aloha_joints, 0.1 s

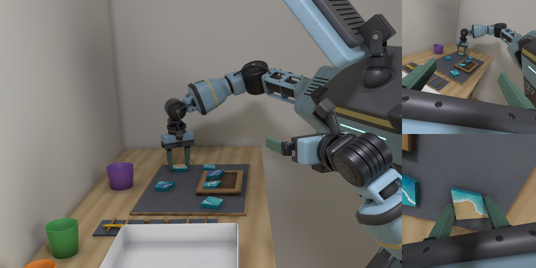R joints -17 108 26 75 -71 71 -99, 470 -628 30, 0 0 -100, 100 4 0, 53. L joints 71 32 -9 122 -67 71 -27, 432 111 299, 0 -100 -7, -100 0 -2, 110. Torso joints 337. Base. Camera 930 927 567, -32 -91 -25, -94 35 -5
[1.241, 0.566, -0.151, 2.122, -1.166, 1.234, -0.472, 1.00, -0.290, 1.892, 0.462, 1.305, -1.248, 1.244, -1.730, 0.48, 0.337, 0.000, 0.000, 0.000]

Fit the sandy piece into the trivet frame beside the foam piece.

[1.241, 0.567, -0.151, 2.123, -1.166, 1.234, -0.472, 1.00, -0.277, 1.891, 0.461, 1.307, -1.251, 1.254, -1.728, 0.45, 0.337, 0.000, 0.000, 0.000]
